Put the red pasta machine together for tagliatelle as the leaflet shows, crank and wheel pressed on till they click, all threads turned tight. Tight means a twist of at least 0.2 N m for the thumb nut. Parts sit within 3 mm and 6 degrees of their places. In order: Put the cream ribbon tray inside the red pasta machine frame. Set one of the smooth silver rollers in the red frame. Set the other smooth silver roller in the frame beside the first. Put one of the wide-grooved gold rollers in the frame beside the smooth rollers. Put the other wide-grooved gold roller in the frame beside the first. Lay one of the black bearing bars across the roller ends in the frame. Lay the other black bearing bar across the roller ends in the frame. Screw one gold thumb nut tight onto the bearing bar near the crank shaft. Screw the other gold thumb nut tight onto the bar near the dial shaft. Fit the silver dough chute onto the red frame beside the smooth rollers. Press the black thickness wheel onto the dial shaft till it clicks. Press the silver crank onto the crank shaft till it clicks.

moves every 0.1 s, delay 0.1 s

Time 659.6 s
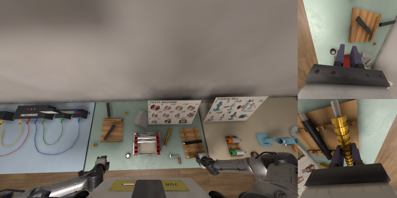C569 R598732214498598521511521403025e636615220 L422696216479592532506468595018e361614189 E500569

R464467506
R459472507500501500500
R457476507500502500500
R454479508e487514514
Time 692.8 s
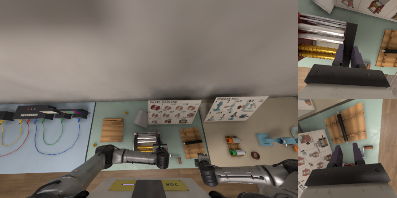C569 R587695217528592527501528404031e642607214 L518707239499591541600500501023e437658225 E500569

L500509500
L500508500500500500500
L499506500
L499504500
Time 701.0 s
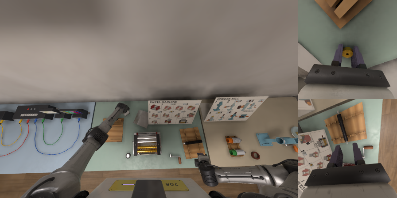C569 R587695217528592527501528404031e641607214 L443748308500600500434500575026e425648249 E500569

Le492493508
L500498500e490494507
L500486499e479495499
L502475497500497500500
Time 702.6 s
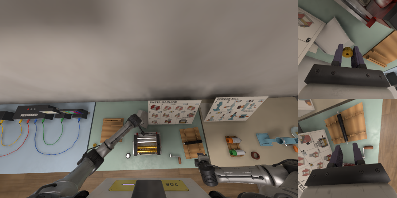C569 R587696217528592527501528404031e641607214 L481718271501600500417500445026e423658215 E500569

L533483470500465500500e533506465
L533484470500465500500e535504464
L533485469500465500500
L533486469500466500500
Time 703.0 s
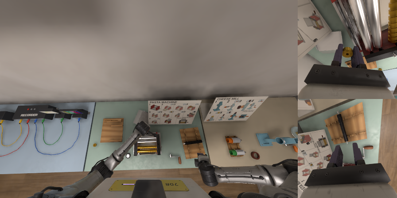C569 R587696217528592527501528404031e641607214 L493712259501600500451500413026e439660199 E500569

L533487469500466500500
L533488469500465501500e538491465
L534490468500465500500e534489469
L533492470500467500500e527489474
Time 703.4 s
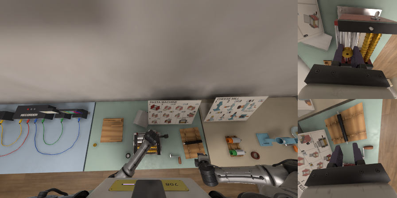C569 R587695217528592527501528404031e641607214 L508707246500600500502500400026e455656183 E500569

L529494473500471500500e516492484
L524496478500477500500e507496493
L513498488500487500500e502499498
L504500496500495500500
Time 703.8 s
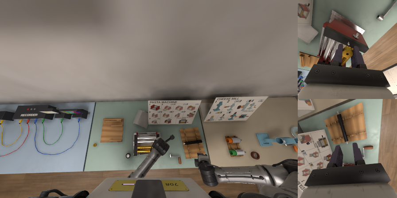C569 R587696217528592527501528404031e641607214 L518705236500600500535500406026e460654178 E500569

hold
hold
hold
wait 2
L500506501
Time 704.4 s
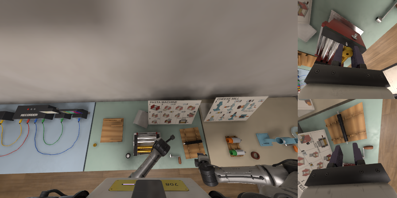C569 R587696217528592527501528404031e641607214 L518705236500600500536500407026e460654178 E500569

L500513502
L499513501
L499509501500500499500
L500507500
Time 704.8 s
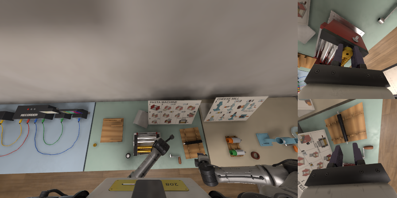C569 R587696217528592527501528404031e641607214 L518710237500600500536500407026e460654179 E500569

L500506500
L500504500
hold
hold
L500501501500524500500e485507516
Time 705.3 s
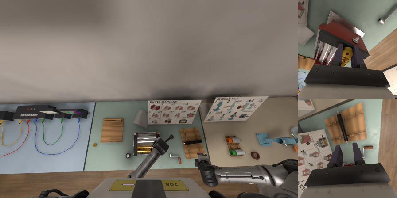C569 R587696217528592527501528404031e641607214 L518712236501600500536500407026e460654180 E500569

L500501501501549500500
L500501501501557500500e471512535
L500501501501557500500
L500501501501558500500e475507540
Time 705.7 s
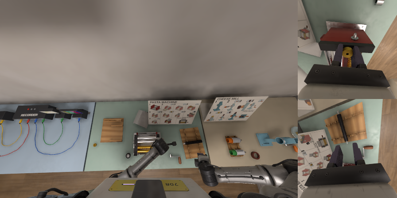C569 R587696217528592527501528404031e641607214 L518712236501600500470500405026e448659193 E500569

L500501501501558500500
L500501501501558500500
L500501501501558500500e484499543
L500501501501558500500
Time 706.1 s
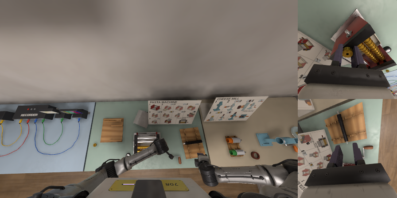C569 R587696217528592527501528404031e641607214 L518712237500600499408500462026e440660211 E500569

L500501501501558500500
L500501501501558500500e492493543
L500501501501558500500
L500501501501558500500
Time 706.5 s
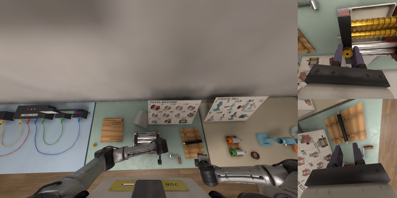C569 R587696217528592527501528404031e641607214 L518712237500600500416500555026e437657229 E500569

L500501501501558500500e500487542
L500501501500558500500
L500501501501558500500
L500501501501558500500
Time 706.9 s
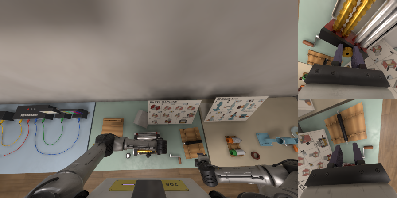C569 R587696217528592527501528404031e641607214 L518712236500600500488500599026e438651246 E500569

L500501500501558500500
L500501500501558500500e513478536
L500501501501558500500
L500501501501558500500
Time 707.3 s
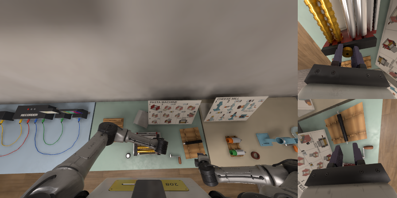C569 R587696217528592527501528404031e641607214 L518712236500600500568500573026e443642261 E500569

L500501501501558500500
L500501501501558500500
L500501501501558500500
L500501501501557500500
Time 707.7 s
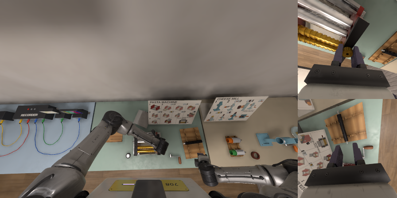C569 R587696217528592527501528404031e641607214 L518712236500600500600500506026e452632272 E500569

L500501501501555500500e521479516
L500501501501555499500e510490507
L500501501501554499510e504496502
L500501501501537500507e502498501
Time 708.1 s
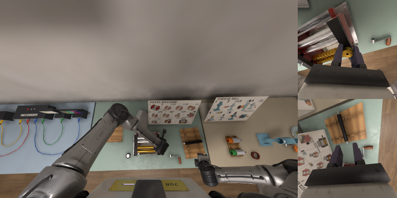C569 R587698216528592527501528404031e641609213 L517714235500600500572500431026e457628274 E500569

L500501501500515500500
hold
hold
hold
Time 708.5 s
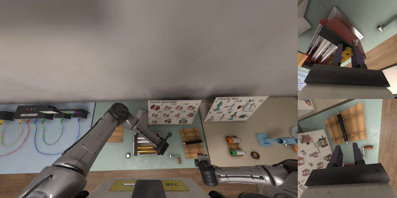C569 R587695217528592527501528404031e641607214 L518712237500600500554500416033e458626276 E500569

L500500499500498500500
L501500499500480500500e481519486
L501500500500458500500
L498501499500445500500
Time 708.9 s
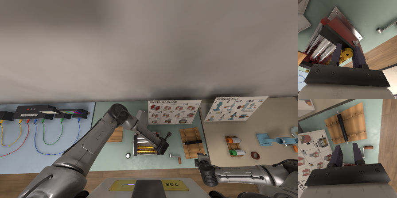C569 R587695217528592527501528404031e641607214 L518712236500600500577500437033e452632271 E500569

L500500501500442500500
L500501500500443500500
L500501500500443500500
L500500500500443500500
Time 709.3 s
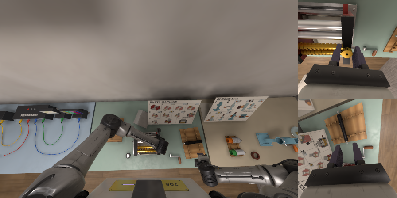C569 R587696217528592527501528404031e641607214 L518712237500600500600500508033e443643259 E500569

L500500500501443500500
L500500499501443500500
L500501499500443499500
L500500500500443499500
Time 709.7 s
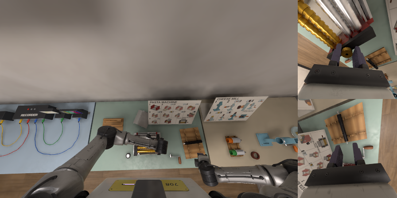C569 R587696217528592527501528404031e641607214 L518712236500600500558500581033e438652244 E500569

L500500501500443500500
L500500500500444500500
L500500500500443500500
L500500500500443500500
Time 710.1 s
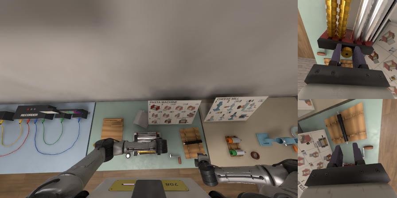C569 R587696217528592527501528404031e641607214 L518712237500600500465500594033e437658227 E500569

L500500500500443500500
L500500500500443500500e509505462
L500500500500443500500
L501500500501444500500
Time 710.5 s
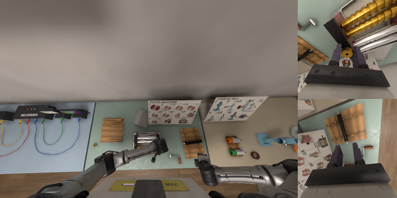C569 R587696217528592527501528404031e641607214 L518712237500600500406500533033e441660209 E500569

L501500499500444500500
L500500500500443500500e520497462
L500500500500443500485
L500500500501443500500
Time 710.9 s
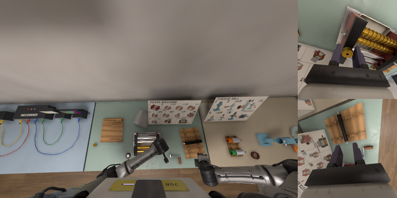C569 R587696217528592527501528404031e641607214 L518712237500600500409500459033e450659191 E500569

L501500499501445500500e526489467
L501499500500463500500
L500499501500487500500
L500500501501517500500
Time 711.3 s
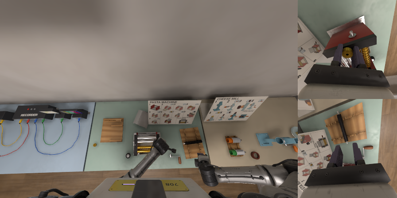C569 R587696217528592527501528404031e641607214 L518712236501600500453500412026e457656182 E500569

L500499501501543500500
L500499501500555500492e473511535
L500500501500558500500
L500500501501558500500
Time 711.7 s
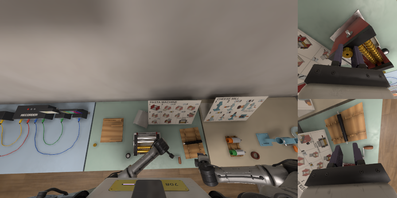C569 R587696217528592527501528404031e641607214 L518712236501600500410500456026e448659195 E500569

L500500501501559500500e478503543
L500500501501559500500
L500500501500559500500
L500500501500558500500
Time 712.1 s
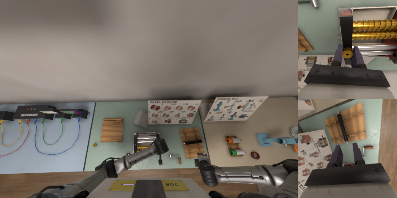C569 R587696217528592527501528404031e641607214 L518712236500600500409500540026e440660212 E500569

L501500501501558500500
L501500501501559500500e493492545
L500500501500559500500
L500500501501558500500
